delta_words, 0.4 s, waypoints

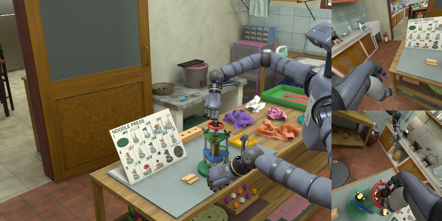R 221 694 1571, 0 100 1, -26 1 -97, 18, tips 15 24 124, 15 70 125, 6 44 74, -10 40 66, -22 39 59. L 168 743 1106, 4 91 42, 100 0 -9, 15, tips 15 -26 124, 15 -68 125, 7 -43 74, -10 -40 66, -22 -39 59. Base. Camera 978, -1 37 93, 100 3 0

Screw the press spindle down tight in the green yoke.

R left 1 near 1 ccw 51 tipright 1t500501500i500499500m500500500r500500500l500500500 L right 0 open 1t500500500i500500500m500500500r500500500l500500500 B500500500
